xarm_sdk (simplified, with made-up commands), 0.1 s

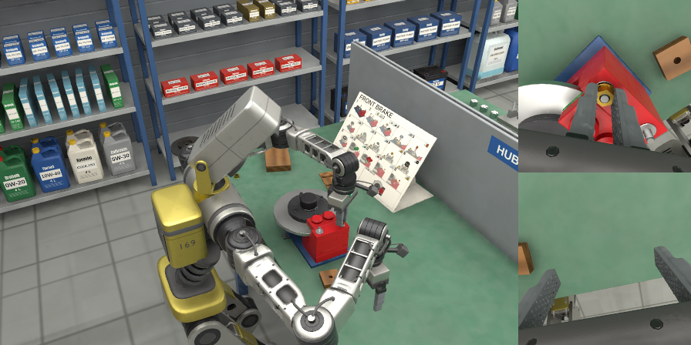R 329 -362 132, 0 -1 -100, -1 -100 1, 100. L 409 -99 145, 0 0 -100, -83 -55 0, 16. Base. Camera -223 -1075 1149, 29 76 -58, 92 -39 -5
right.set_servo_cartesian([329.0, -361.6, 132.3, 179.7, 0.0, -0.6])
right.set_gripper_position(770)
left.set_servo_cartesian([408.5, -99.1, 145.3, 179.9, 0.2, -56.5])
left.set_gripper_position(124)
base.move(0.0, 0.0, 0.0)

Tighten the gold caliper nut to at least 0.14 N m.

right.set_servo_cartesian([329.3, -361.6, 132.2, 179.7, 0.0, -0.6])
left.set_servo_cartesian([409.5, -99.0, 145.5, 179.9, 0.2, -58.8])
left.set_gripper_position(0)
base.move(0.0, -0.1, 0.0)
